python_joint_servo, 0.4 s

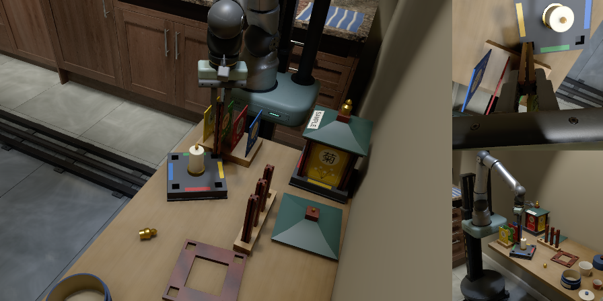R joints 20 10 28 116 -5 55 -19, 451 41 198, 0 1 -100, 50 -87 -1, 18. Torso joints 495. Camera 1120 321 686, -71 -27 -65, -41 91 8
arm.servo_j([0.354, 0.173, 0.496, 2.022, -0.091, 0.969, -0.332])
arm.gripper.move(0.018)
torso.move(0.495)

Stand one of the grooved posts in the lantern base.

arm.servo_j([0.363, 0.186, 0.490, 2.051, -0.099, 0.928, -0.372])
arm.gripper.move(0.012)
